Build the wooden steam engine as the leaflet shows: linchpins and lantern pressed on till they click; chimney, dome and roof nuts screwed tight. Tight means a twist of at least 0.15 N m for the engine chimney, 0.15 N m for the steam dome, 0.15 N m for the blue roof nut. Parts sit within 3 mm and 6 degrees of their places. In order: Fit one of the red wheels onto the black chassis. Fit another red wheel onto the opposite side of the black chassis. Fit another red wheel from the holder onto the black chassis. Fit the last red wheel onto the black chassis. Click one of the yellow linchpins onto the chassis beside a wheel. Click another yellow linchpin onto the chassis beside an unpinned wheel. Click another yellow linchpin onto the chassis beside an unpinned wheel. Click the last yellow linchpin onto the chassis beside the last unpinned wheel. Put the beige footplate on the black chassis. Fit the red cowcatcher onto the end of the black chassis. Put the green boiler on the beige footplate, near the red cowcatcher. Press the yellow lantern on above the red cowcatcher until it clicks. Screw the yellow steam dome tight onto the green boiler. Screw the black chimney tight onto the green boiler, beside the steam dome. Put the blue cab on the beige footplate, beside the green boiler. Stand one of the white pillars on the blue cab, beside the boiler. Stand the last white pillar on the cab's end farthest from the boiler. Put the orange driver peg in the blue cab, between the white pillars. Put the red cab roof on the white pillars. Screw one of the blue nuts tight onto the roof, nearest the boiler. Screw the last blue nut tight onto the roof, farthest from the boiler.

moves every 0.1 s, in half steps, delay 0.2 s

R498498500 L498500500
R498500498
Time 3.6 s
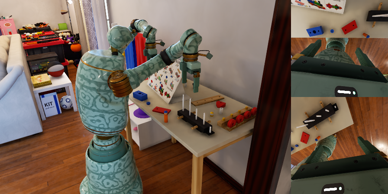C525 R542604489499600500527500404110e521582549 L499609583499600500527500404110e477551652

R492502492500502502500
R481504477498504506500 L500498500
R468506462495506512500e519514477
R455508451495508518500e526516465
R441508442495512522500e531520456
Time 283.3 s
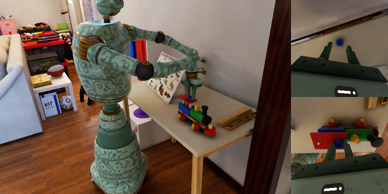C525 R553641535500600501564501423030e490583497 L586668672512599499498499400046e517579686

R500498500500492500500
R500498500500454500500
R500498500500414500500
R497500499500398500500
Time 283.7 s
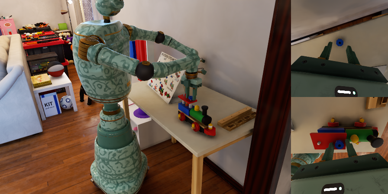C525 R553641535500600500566500425037e491583498 L586668672512599499498500400046e517579686

R500498500500396500500
R500498500500394500500
R500498500500394500500
R498500501500394500500
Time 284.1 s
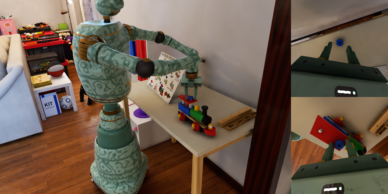C525 R553641535500600500599500487037e491579497 L586668672512599499498500400046e517579686

R498498501500394500500
R498498501500394500500
R500498500500394500500
R500498500500394500500
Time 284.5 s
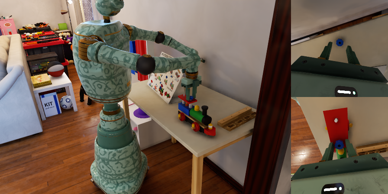C525 R553641535500600500577500563037e492575497 L586668672512599499498500400046e517579686

R498498501500394500500
R498500501500396500500
R500498500500396500500
R497498499500394500500
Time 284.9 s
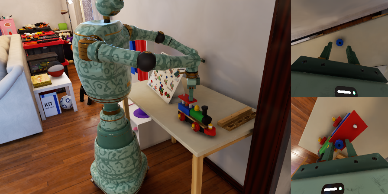C525 R553641535499600500506500600037e493571497 L586668672512599499498499400046e517579686

R498498501500394500500e499496498
R497498499501394502500
R497500499501396502500
R500500500500394500500
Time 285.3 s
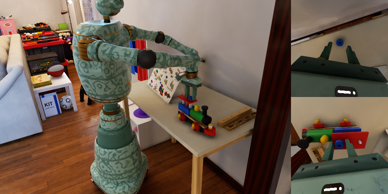C525 R553641535500600499432501573037e493569497 L586668672512599499498499400046e517579686

R498500501500394500500
R498498501500394500500
R499498498500394500500
R499498498500394500500
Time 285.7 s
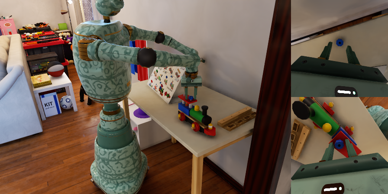C525 R553641535500600499400500500037e494566497 L586668672512599499498499400046e517579686

R499498498500394500500
R499498498501396502500
R500500500501404502500
R500500500500440500500
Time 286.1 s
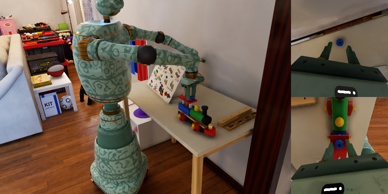C525 R553641535501600500431500427037e494564497 L586668672512599499498499400046e517579686

R498498501500480500463
hold
R499498498500500500500
hold
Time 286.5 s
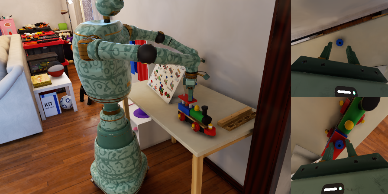C525 R553641535500600500472500404032e494563498 L586668672512599499498499400046e517579686

hold
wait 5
R497498499499546498500
R497498499499592498500
R498498501500604500500
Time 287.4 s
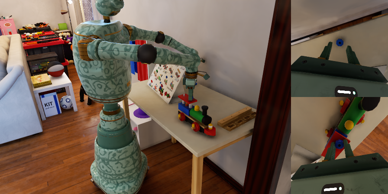C525 R553641535500600500472500404026e494563498 L586668672512599499498499400046e517579686

R498498501500604500500
R498498501500606500500
R498498501500606500500e499516498
R498498501500606500500
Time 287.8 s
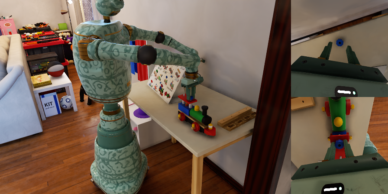C525 R553641535500600500414500449026e494564497 L586668672512599499498499400046e517579686

R498498501500606500500
R498498501500606500500
R498498501500606500500
R498498501500606500500
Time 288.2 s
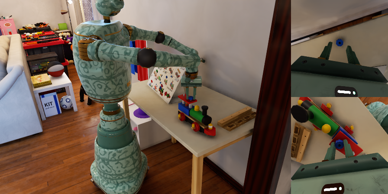C525 R553641535500600500404500528026e494567497 L586668672512599499498500400046e517579686

R498498501500606500500
R498498501500606500500
R498498501500606500500
R498498501500606500500
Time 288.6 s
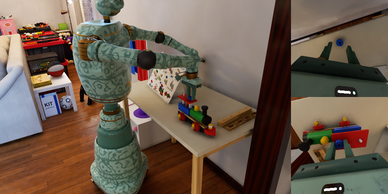C525 R553641535500600500455500589026e493570497 L586668672512599499498500400046e517579686

R498498501500606500500
R500498500500604500500e496520500
R500498500500606500500
R498498501500606500500
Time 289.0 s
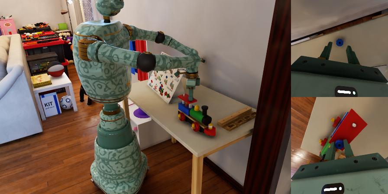C525 R553641535500600500534500594026e493572497 L586668672512599499498500400046e517579686

R498498501500606500500
R498498501500606500500
R498498501500606500500
R498498501500606500500
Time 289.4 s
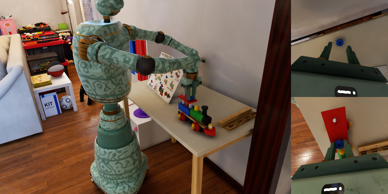C525 R553641535500600500592500540026e492576497 L586668672512599499498500400046e517579686

R498498501500606500500
R498498501500604500500
R498498501500598500500
R497498499500560500500
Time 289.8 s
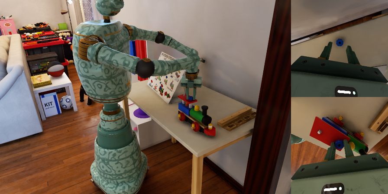C525 R553641535500600500592500461026e491580497 L586668672512599499498499400046e517579686

R499498498500520500510
R500498500500504500500
R498498501
hold
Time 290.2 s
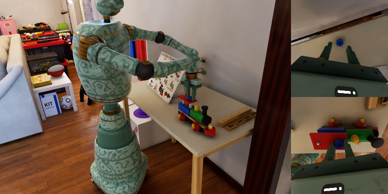C525 R553641535500600500564500423036e491582497 L586668672512599499498499400046e517579686

R499500498500492500500
R499498498500454500500
R500498500500412500500
R500498500500394500500
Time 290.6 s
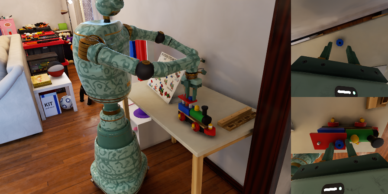C525 R553641535500600500566500424036e491582497 L586668672512599499498499400046e517579686

R498500501500394500500
R498498501500394500500e502490499
R500498500500392500500
R500498500500392500500
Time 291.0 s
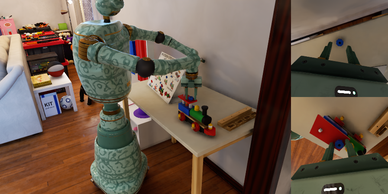C525 R553641535500600500599500488036e491578497 L586668672512599499498499400046e517579686

R500498500500394500500
R498500501500394500500
R498498501500392500500
R498498501500392500500
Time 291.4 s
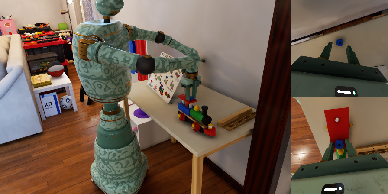C525 R553641535499600500576500565036e492575497 L586668672512599499498499400046e517579686

R500498500500392500500
R498498501500394500500
R498498501500392500500
R498498501501392502500
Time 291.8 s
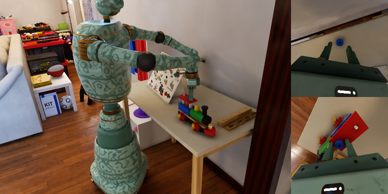C525 R553641535500600500503500600036e493571497 L586668672512599499498499400046e517579686

R498500501501392502500
R499500498500394500500
R499498498502394499500
R497498499500392500500
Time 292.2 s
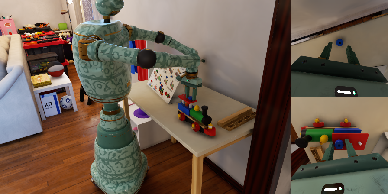C525 R553641535499600499428500569036e494568498 L586668672512599499498499400046e517579686

R498498501500400500500
R498498501500438500500
R500500500500480500464
hold
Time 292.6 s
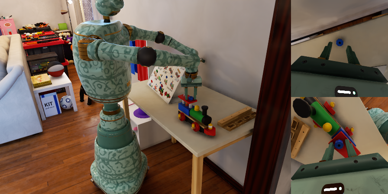C525 R553641535500600500400500497036e494566497 L586668672512599499498499400046e517579686

hold
R497498499
hold
hold
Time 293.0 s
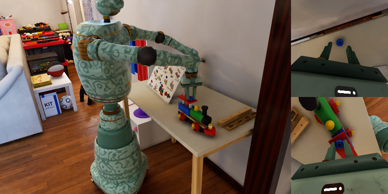C525 R553641535500600500401500488025e494565498 L586668672512599499498499400046e517579686

R498500501500548500500
R498500501500596500500e495518496
R498500501500610500500
R498500501502612499500
R498500501502612499500
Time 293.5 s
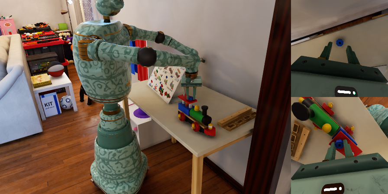C525 R553641535500600499403500524025e494567497 L586668672512599499498499400046e517579686

R500500500500610500500
R500500500500610500500
R500500500500612500500
R500500500500612500500
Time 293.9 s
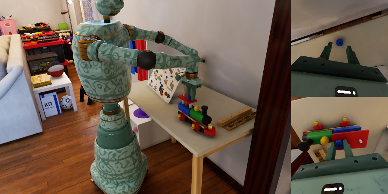C525 R553642535499600500454500589025e493570497 L586668672512599499498499400046e517579686

R500500500499612498500
R500500500499612498500
R500500500500612500500
R500500500500612500500
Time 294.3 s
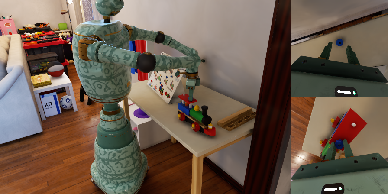C525 R553642535499600500538500592025e493573497 L586668672512599499498500400046e517579686

R500502500499608498500
R499506498499588498500
R500510500500566500500e495524503
R500510500500556500500
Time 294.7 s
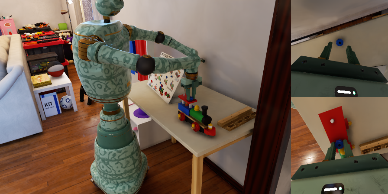C525 R553642535500600501595500532025e492576497 L586668672512599499498499400046e517579686

R500510500500554500500
R499510498500554500500
R499510498500550500500
R500510500500530500500
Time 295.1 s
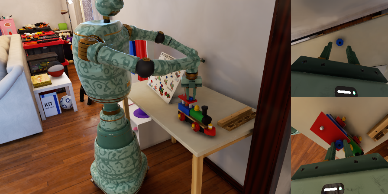C525 R553642535500600501599500486025e491579497 L586668672512599499498499400046e517579686

hold
R499510498500504500500
hold
hold
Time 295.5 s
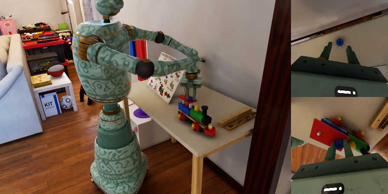C525 R553642535500600501593500464025e491580497 L586668672512599499498499400046e517579686

R499504498500502500514
R499500498
R500498500
R498496501
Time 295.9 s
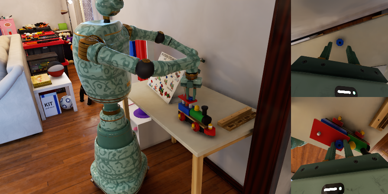C525 R553642535500600501593500463037e491580497 L586668672512599499498499400046e517579686

hold
hold
hold
hold
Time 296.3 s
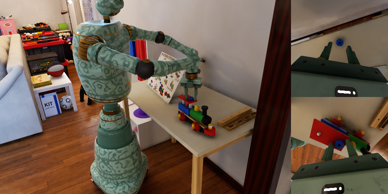C525 R553642535500600501593500462039e491580497 L586668672512599499498499400046e517579686

L501514497
L502528499
L502530499
L503526501
L502524499
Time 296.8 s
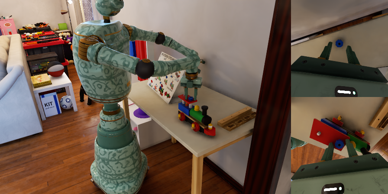C525 R553642535500600501593500462039e491580497 L587671671512599499498499400046e518581684

L502522499
L502512499
L500502500
hold
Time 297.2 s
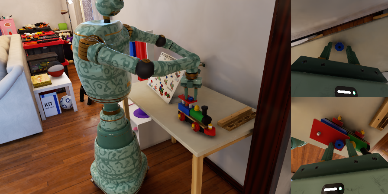C525 R553642535500600501593500462039e491580497 L587677671512599499498499400046e518585680

hold
hold
L500500500500500500460
L500500500500500500460
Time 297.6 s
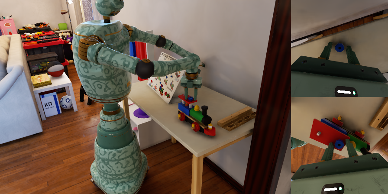C525 R553642535500600501593500462039e491580497 L587678671512599499498499400046e519586680

L497498499500500500474
hold
hold
L500500500
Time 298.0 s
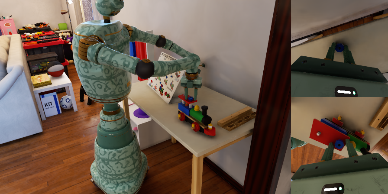C525 R553642535500600501593500462039e491580497 L587678671512599499498499400026e519586680

hold
hold
hold
R497468499 L499474498
R495438496 L498450492500502500500
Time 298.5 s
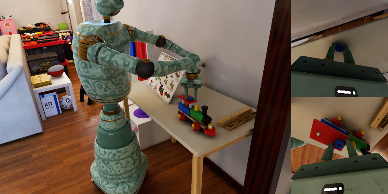C525 R553642535500600501593500462039e491580497 L587678671512599499498499400026e519586680

R481434485 L495438478501504502500e503458521
R461448471 L494436460500504504500
R439466451 L491430434500508509500
R418482438 L488426411501510511500
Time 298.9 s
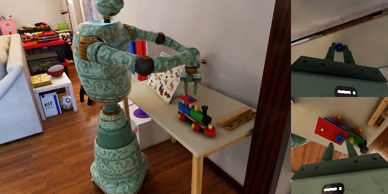C525 R551632533500600501593500462039e490575493 L587669669512599499496500400026e518580684

R403496427 L485428394501512511500
R397504424 L484434388501514511500
R396510422 L484442383501512511500e531470449
R395514421 L482448380500512509500
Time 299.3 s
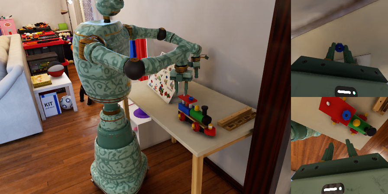C525 R535627520501600500593499463039e478573474 L585653651505600500489500401026e521572682

R395516421 L480454379500510509500
R394516423 L477460378499508507500
R394516423 L472466378499506503500
R396518422 L467474377500504500500
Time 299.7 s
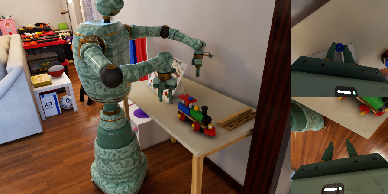C525 R512629503501600501593499463039e455574457 L581642625498600500480500402026e528567670

R396518422 L461482378499502498500
R401516427 L455488381498500496500e511484428
R421512443500502500500 L449492382497496495500
R447508461 L442496386498492492500
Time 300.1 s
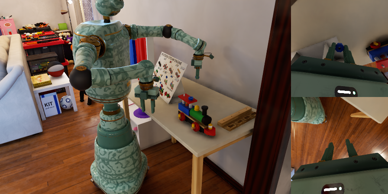C525 R490633486501600500593499463039e427570449 L574636598498600501477500403026e532564654

R472504479 L438500390497488490500
R492500493 L434500392497486490500
L432502396499486489500
L431506403499488489500
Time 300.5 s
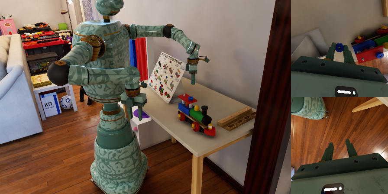C525 R477635476501600500592499462039e411564449 L561635572503600500483500401026e533561638

L444506423498490492500
L462502448497492495500
L479500475
hold
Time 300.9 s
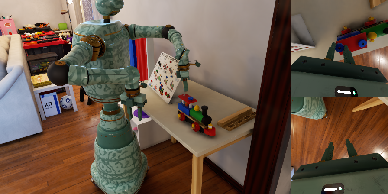C525 R477635476501600500592499462039e411564449 L547636551511599500493501400026e530560621

hold
L501500502
hold
hold
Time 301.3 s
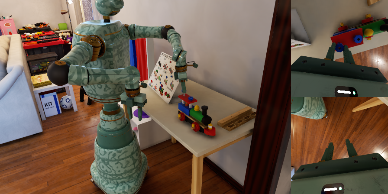C525 R477635476501600500592499462039e411564449 L544636548511599499495500400026e529560618

hold
hold
hold
R499500503
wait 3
L500508500
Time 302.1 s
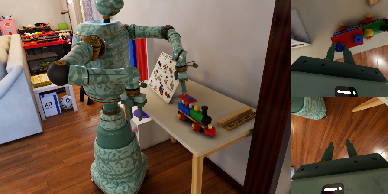C525 R477636477501600500592499462039e411564449 L544637548511599499494500400026e529560618

L500516500
L500518500501498497500
L500514500
L500506500500500500500
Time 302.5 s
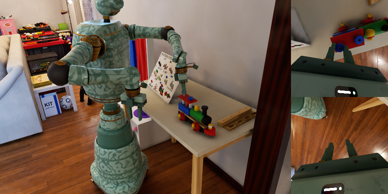C525 R477636477501600500592499462039e411564449 L544639548512599499495500400026e529562618

hold
hold
L500502500500546500500
L499502498500594500500
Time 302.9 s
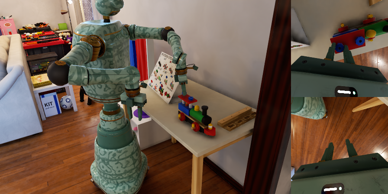C525 R477635477501600500592499462039e411564449 L544640548512599500495500400026e529563617

L497502499500610500500
L497502499501610502500
L497502499501610502500e503522519
L497502499500610500500
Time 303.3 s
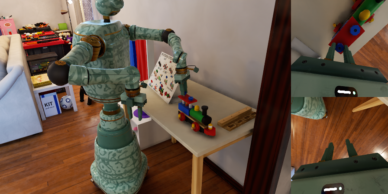C525 R477635477501600500592499462039e411564449 L544640548509599492435500424026e530567622

L497502499500610500500
L497502499501610502500
L497502499500610500500
L497502499500610500500
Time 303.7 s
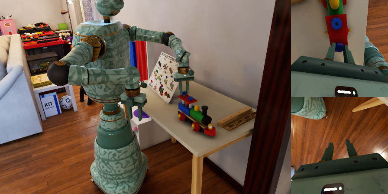C525 R477635477501600500592499462039e411564449 L544640548500599487400499498026e530572625

R500500500 L498502501501610502500
L498502501501610502500
L496502502500610500500
L496502502500610500500
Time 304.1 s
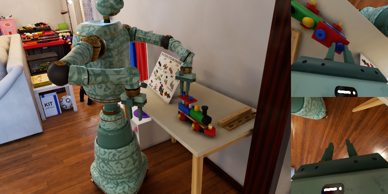C525 R477636476501600500592499462039e411564449 L544640548490599491432499573026e529577623

L498502501500610500500
L498502501500610500500e487502468
L498502501500610500500
L498502501500608500500
